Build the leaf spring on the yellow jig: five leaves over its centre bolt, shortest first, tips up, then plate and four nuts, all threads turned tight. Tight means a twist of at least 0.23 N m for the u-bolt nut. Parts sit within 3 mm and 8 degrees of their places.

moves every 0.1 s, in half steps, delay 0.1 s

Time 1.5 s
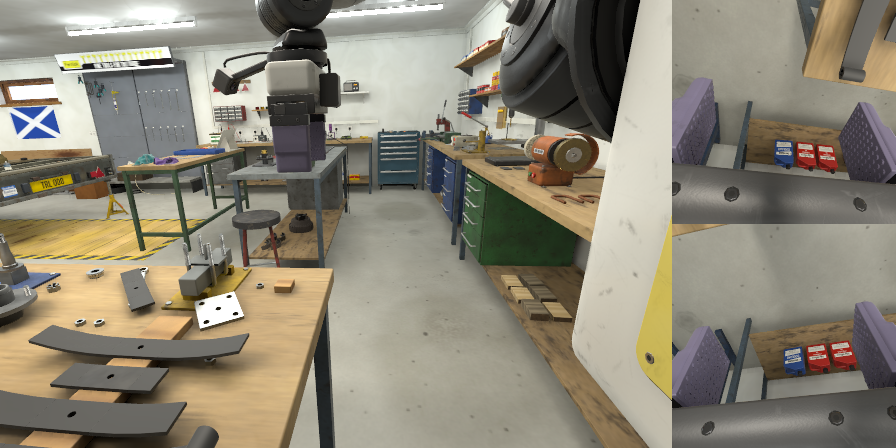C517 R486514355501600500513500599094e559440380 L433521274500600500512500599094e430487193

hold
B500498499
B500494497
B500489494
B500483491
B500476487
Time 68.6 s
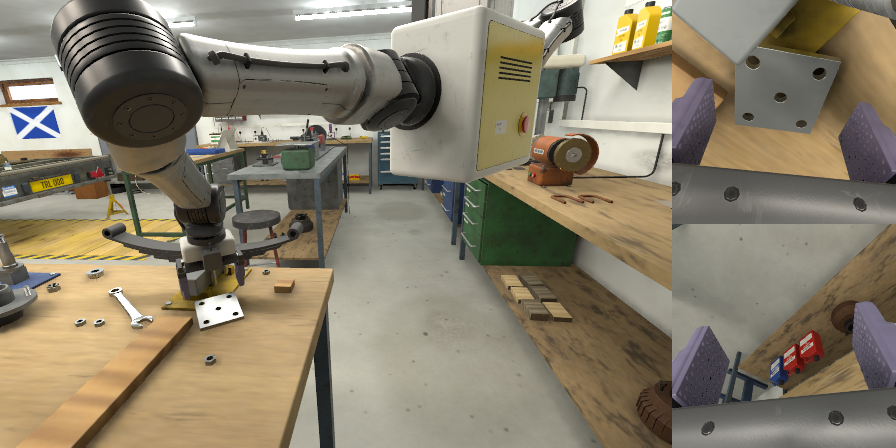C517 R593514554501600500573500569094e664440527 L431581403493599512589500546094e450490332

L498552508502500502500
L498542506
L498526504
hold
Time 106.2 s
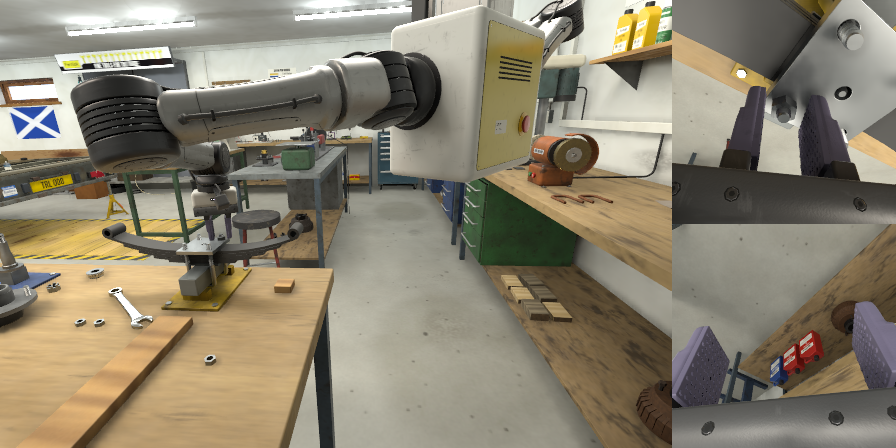C517 R593514554501600500573500569094e664440527 L426565436500600500404500472028e432501357

L486464488500478500500
L478472483500468500500
L475482479500464500500
L469490477500460500500
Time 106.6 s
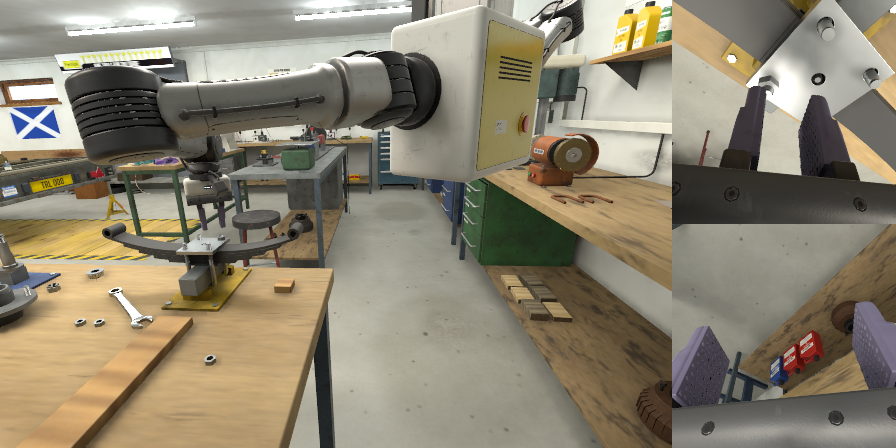C517 R593514554500600500573500569094e664440527 L423558434500600500410500457028e433498354

L467494475500456500500
L457498467500442500500
L447502459500426500500
L435506450500410500500
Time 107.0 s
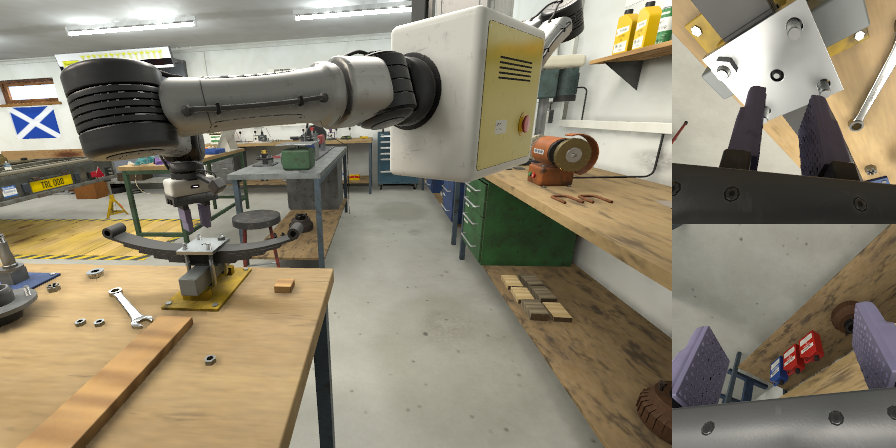C517 R593514554500600500573500569094e664440527 L415557428500600500431500427028e435497351

L429508444500402500500
L425512442500398502500
L423514442500396502500
L425518442500396500500
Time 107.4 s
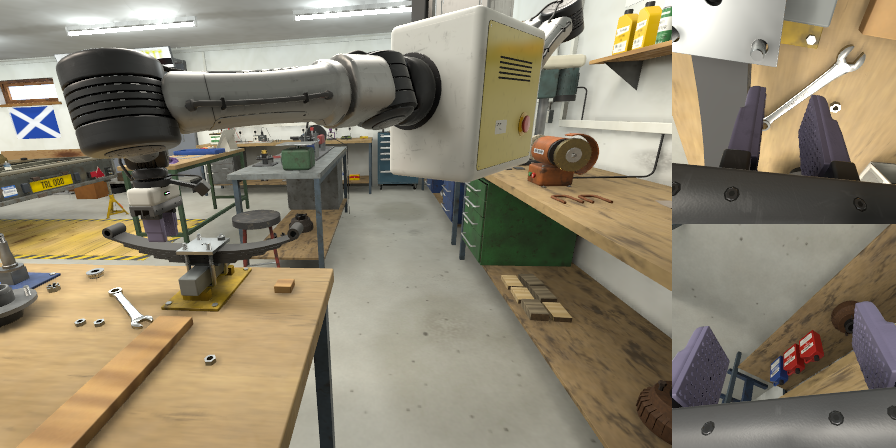C517 R593514554500600500573500569094e664440527 L401559416500600500494500400028e438495346

L427522442500398500500
L429528444500402502500
L435530450500410502500
L447530461500426502500
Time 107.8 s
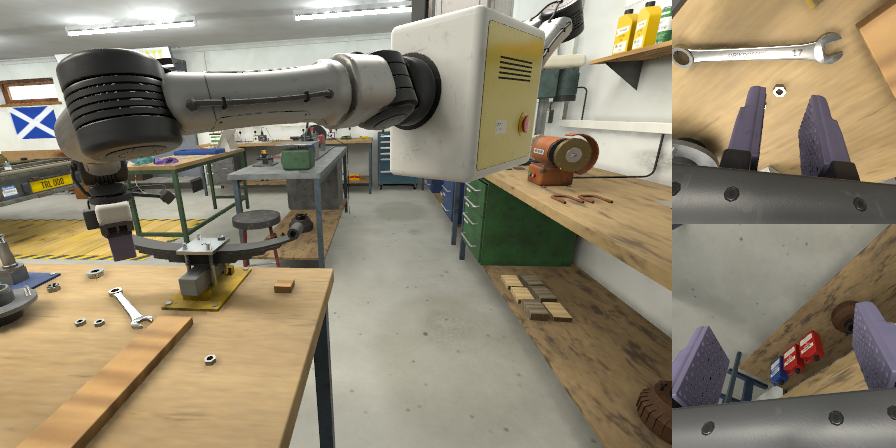C517 R593514554500600500573500569094e664440527 L386564404500600500561500421028e439496345

L459528469500442500500
L469530477500454500500
L471536477500460500500e490506516
L473550479500464500500e489510520
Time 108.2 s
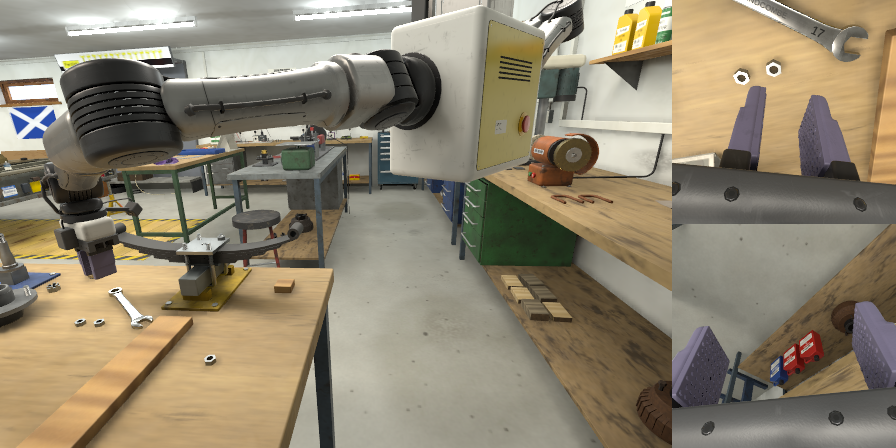C517 R593514554500600500573500569094e664440527 L378570398500600500587500451028e437498348

L476558481500468502500e487516522
L486556490498480500500
L494542496
L498524500500498500500
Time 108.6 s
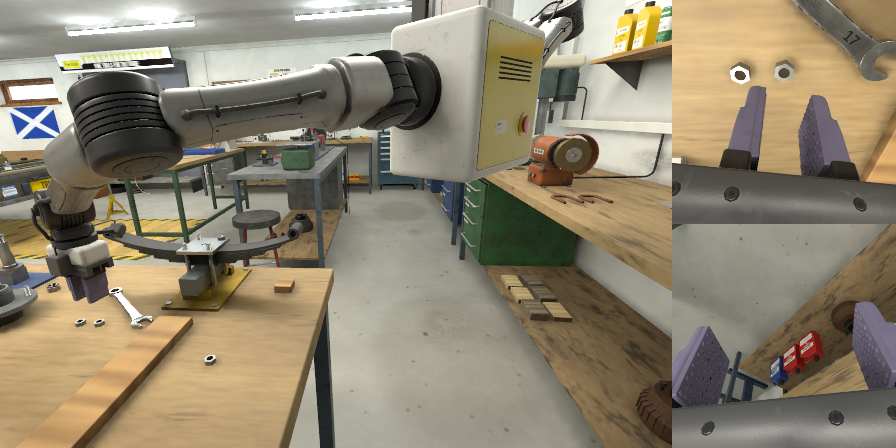C517 R593514554501600500573500569094e664440527 L374581395500600500595500469028e435501352

hold
L502502500
hold
hold
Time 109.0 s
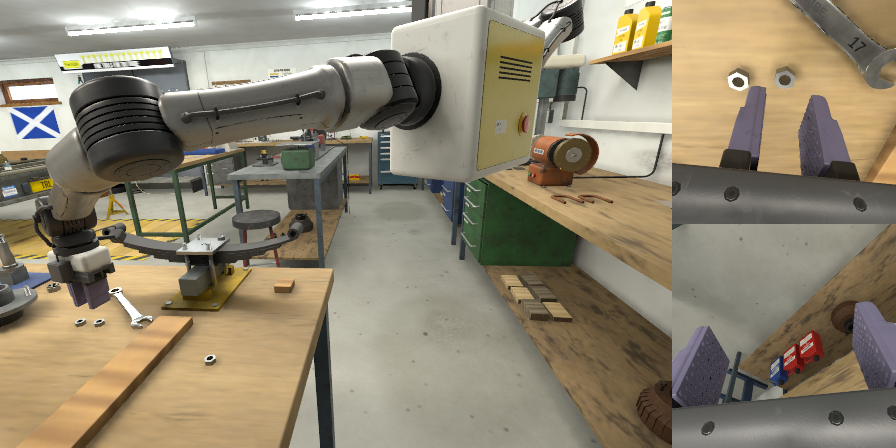C517 R593514554500600500573500569094e664440527 L374583395500600500595500469028e434502353

L500500500
L500502500
L500514500
L500530500
L500546500
L500554498
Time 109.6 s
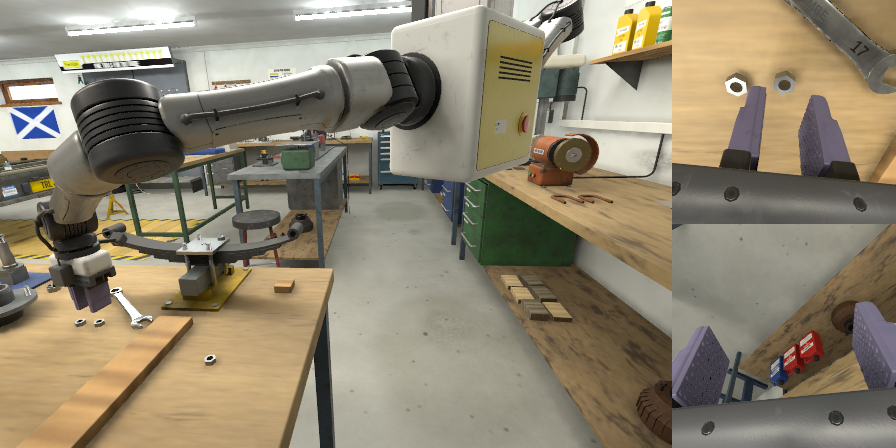C517 R592514554500600500573500569094e664440527 L374586395500600500595500469028e434503354

L502544498
L500526500
L498510500
hold
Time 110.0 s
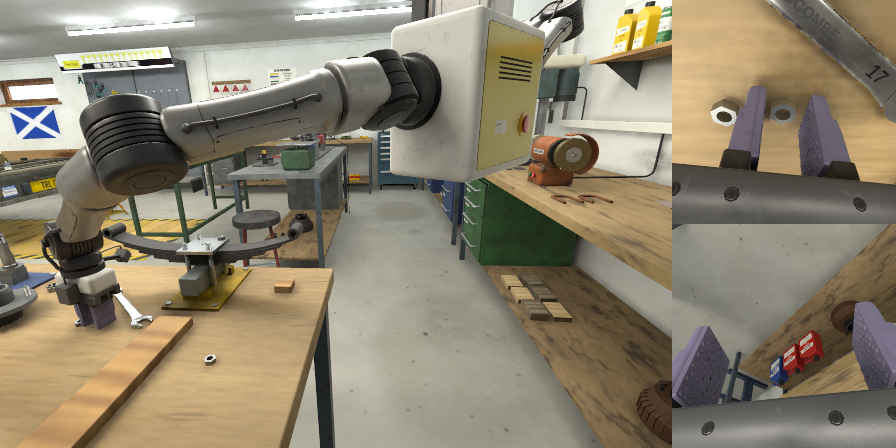C517 R593514554501600500573500569094e664440527 L374595395500600500595500469028e433507357

hold
L502500500500500500472
hold
hold
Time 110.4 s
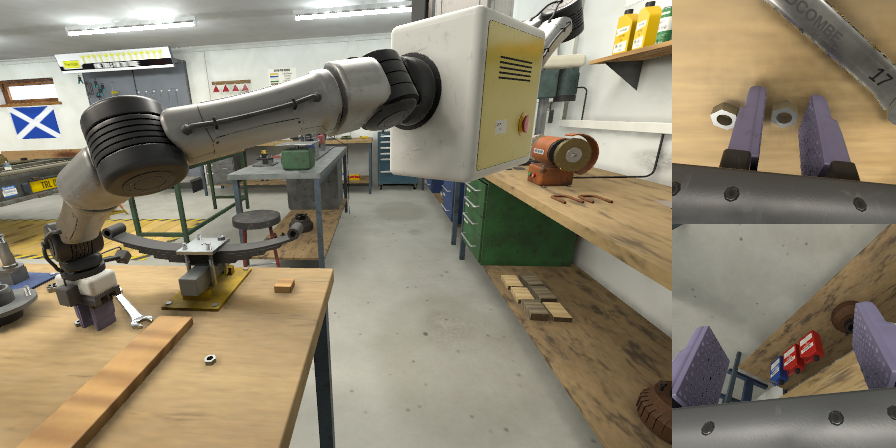C517 R593514554501600500573500569094e664440527 L374595395500600500595500469028e433507357

hold
hold
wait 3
L500484500
L500466500500498500500
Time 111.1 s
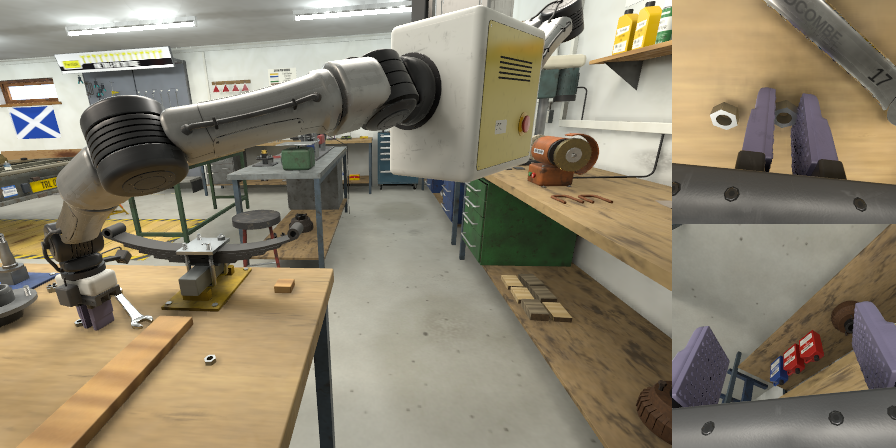C517 R593514554500600500573500569094e664440527 L374595395500600500595500469016e433507357

L504442504500488500500
L512430508500478500500
L518436512500468500500
L520452515500462500500
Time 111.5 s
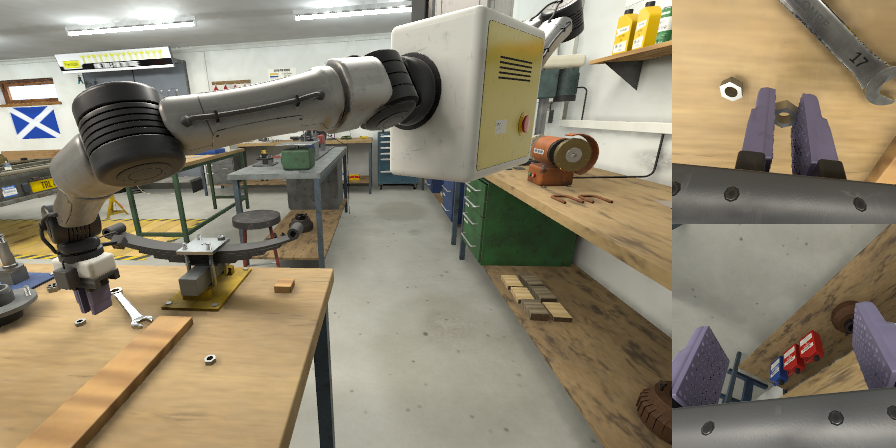C517 R592514554500600500573500569094e664440527 L375585396500600500597500477016e435503353

L522464519500456500500
L525466521500450500500
L533464525500436500500
L543460531500418500500
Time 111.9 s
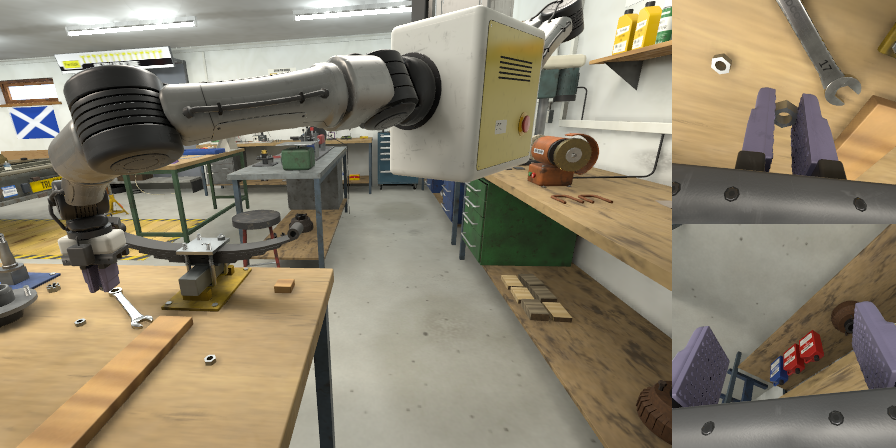C517 R593514554500600500573500569094e664440527 L379577399499600500600501502016e436499349

L551462537500404500500
L553466539502398498500
L553470539502394498500
L555472541502394500500
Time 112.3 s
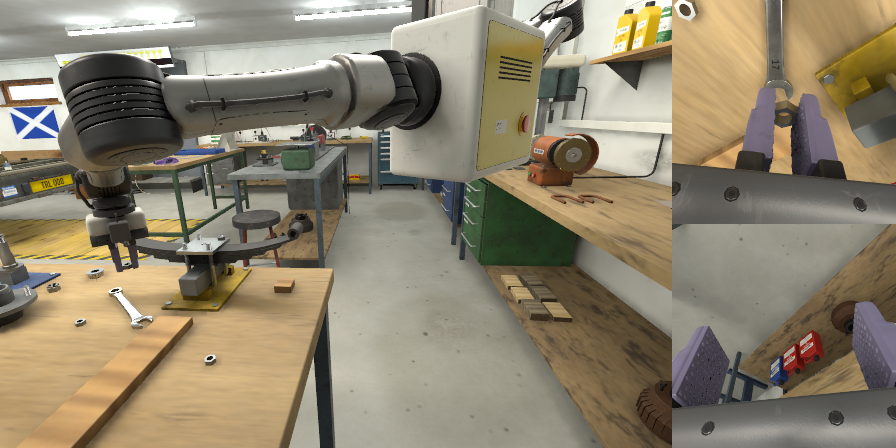C517 R593514554501600500573500569094e664440527 L389568406499600500576501564016e438497346

L555476541500394500500
L553478539500396498500
L547480535500406498500
L541484529500418500500
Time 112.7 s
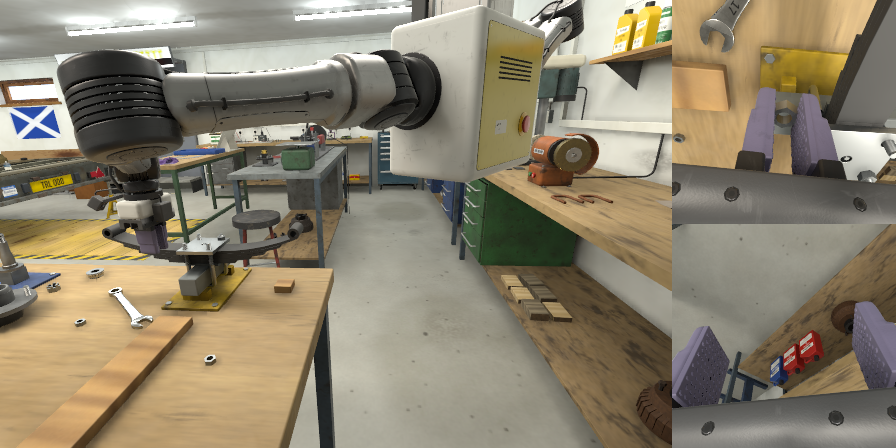C517 R593514554501600500573500569094e664440527 L400563415500600500513500599016e439496346

L533490523500436500500e496494504
L526494519502450500500
L520494519502458500500
L520498515500462500500
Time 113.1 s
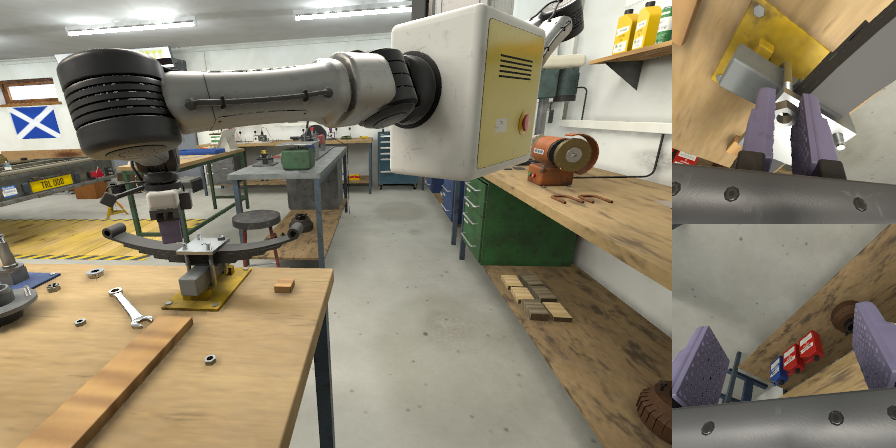C517 R593514554501600500573500569094e664439527 L407560420500600500466500594016e438495346

L514502510500470500500
L508506506500482500500
L504506504500490500500
L504504502
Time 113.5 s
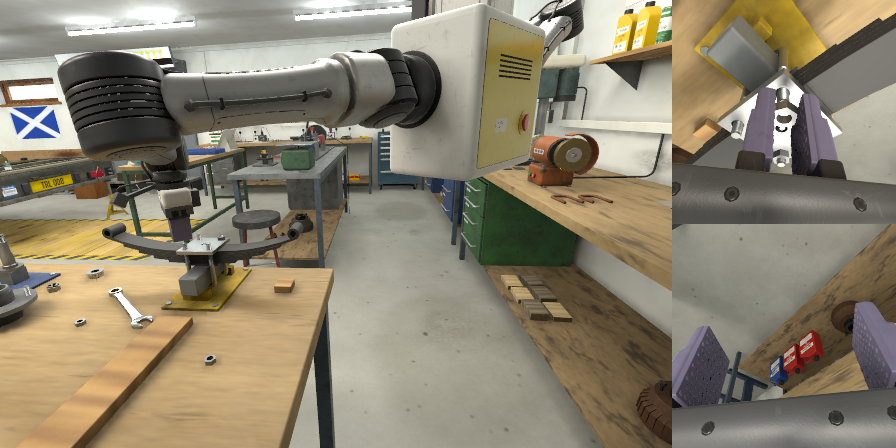C517 R593514554501600500573500569094e664440527 L410561422500600500446500584016e437496347

L502504500500498500500
L500502500
hold
hold
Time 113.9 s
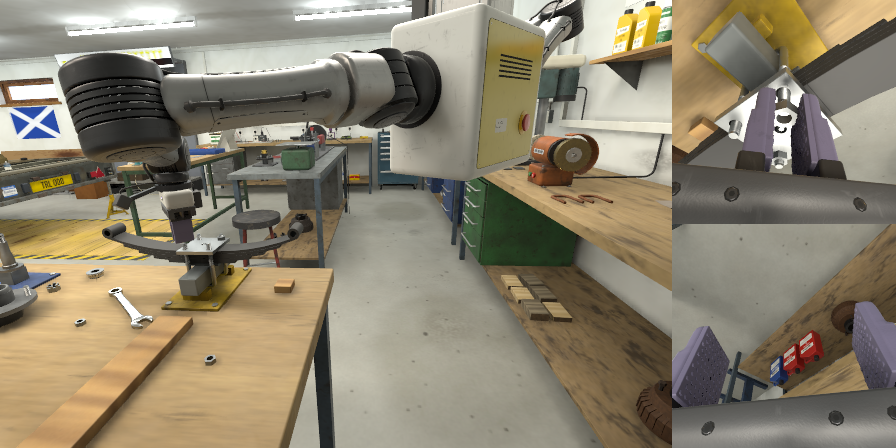C517 R593514554501600500573500569094e664440527 L410562423500600500444500583016e437496348

L500504500
L500510500500498500500
L500514500
L500514500
hold
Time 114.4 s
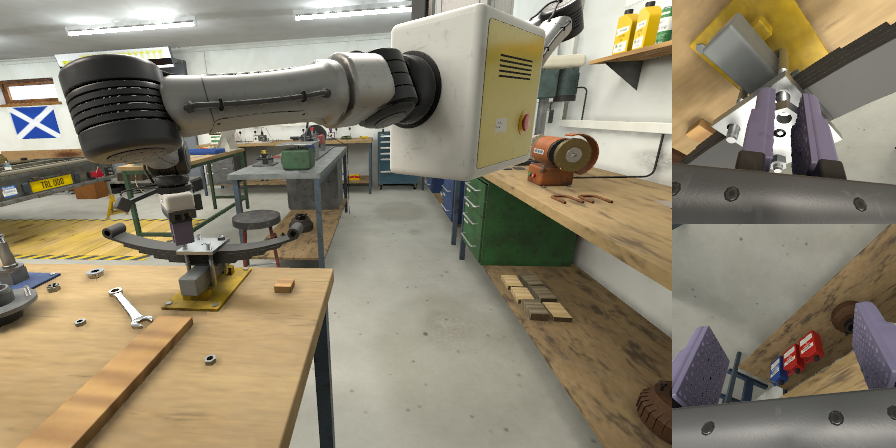C517 R593514554501600500573500569094e664440527 L410563423500600500444500583016e437497348

hold
hold
L500504500
L500506500
L500508500
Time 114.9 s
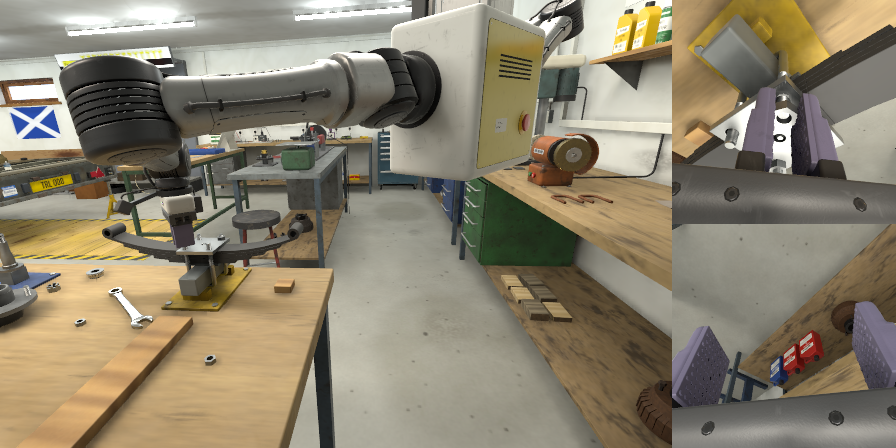C517 R593514554501600500573500569094e664440527 L410564423500600500444500583016e437497348

L500508500500508500500
L500504500500544500500
L500500500500586500500
L500500500500608502500
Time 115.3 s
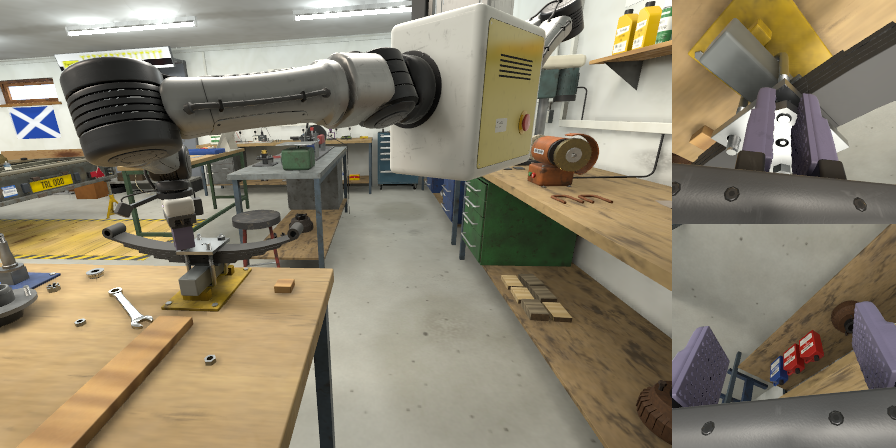C517 R593514554501600500573500569094e664440527 L410566423500600500454500589016e437497348

L500500500500612502500
L500500500500612500500
L500500500500612500500
L500500500500612500500
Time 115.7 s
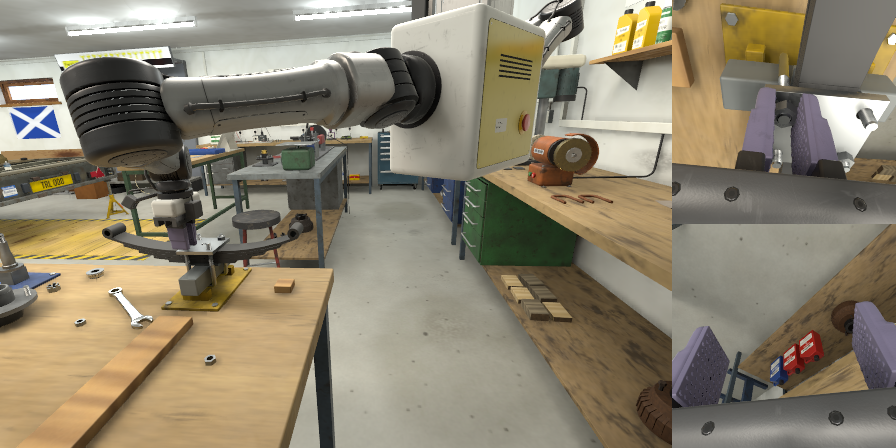C517 R593514554501600500573500569094e664440527 L410566423499600500529500596016e437498348

L500500500500614500500
L500500500500614500500e498494500
L500500500500614500500
L500500500500612500500
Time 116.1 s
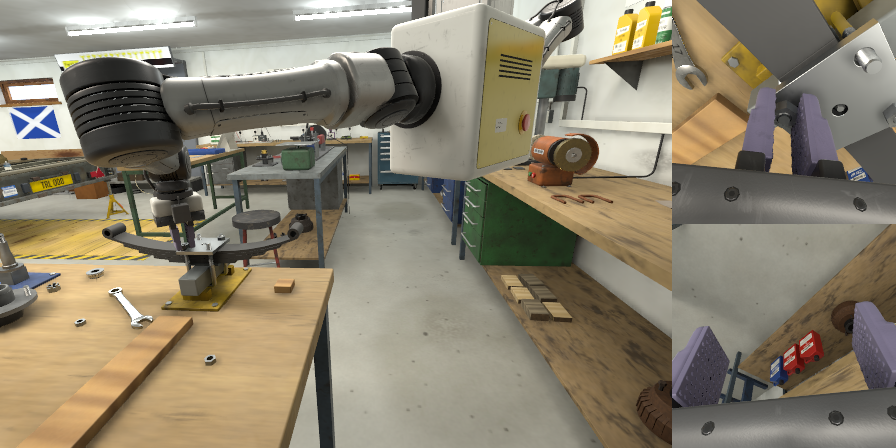C517 R593514554500600500573500569094e664440527 L410566422500600501589500546016e437497348

L498500502500612500500
L500500502502612500500
L500500502502612500500
L500500502500614500500
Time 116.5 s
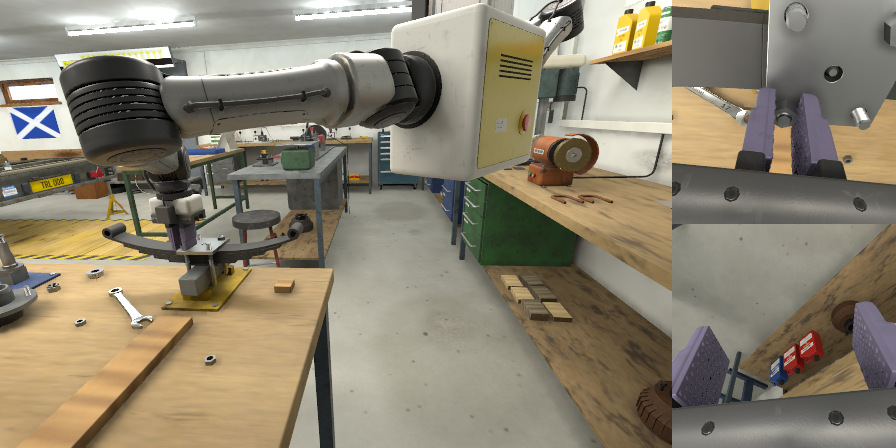C517 R593514554501600500573500569094e664440527 L410566422501600501595500469016e437497348

L500500502500614500500
L500500502502614500500
L500500502502612500500
L500500502502612500500
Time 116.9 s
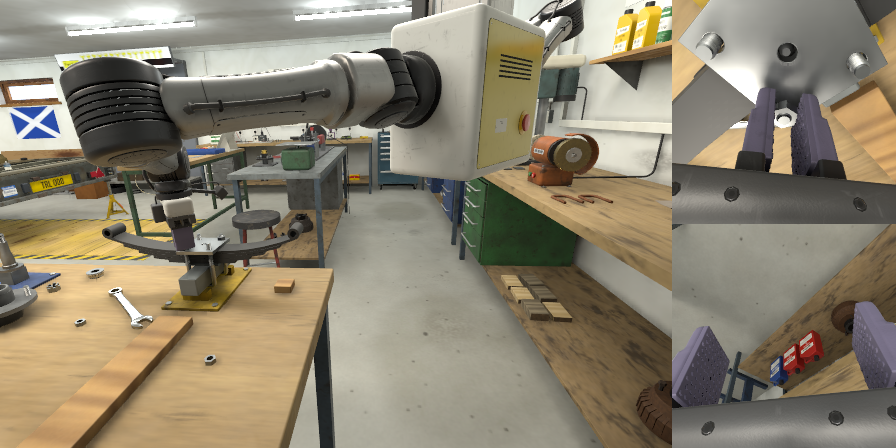C517 R593514554501600500573500569094e664440527 L410566423501600500544500410016e437498348

L500500502502612500500e496494502
L500500502502614500500
L500500502502614500500
L500500502502612500500
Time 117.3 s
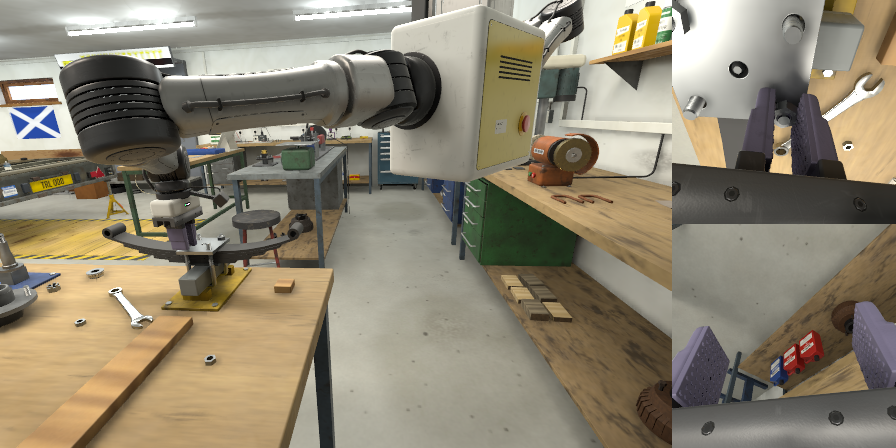C517 R592514553500600500573500569094e664440527 L410566423501600500467500406016e436497349

L500500502502606500510
L500500502502570500509
hold
hold
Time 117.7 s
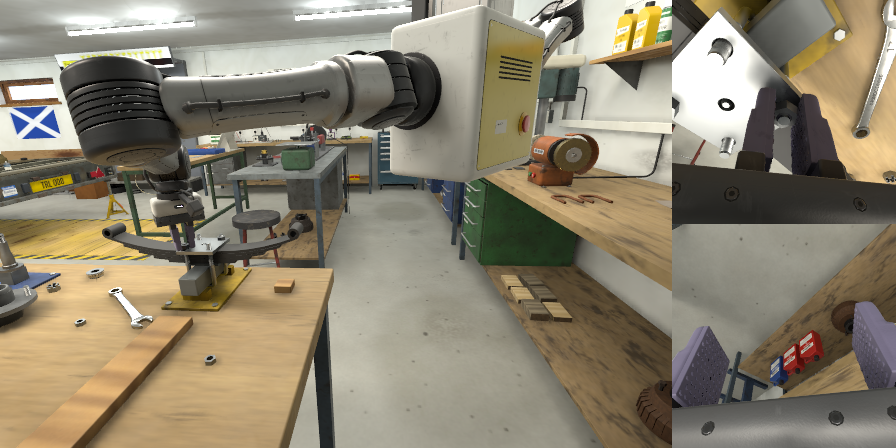C517 R593514554501600500573500569094e664440527 L410566423501600499415500448016e436497349

hold
L500500500500500500500
L500500498500492500500
L500500498500456500500
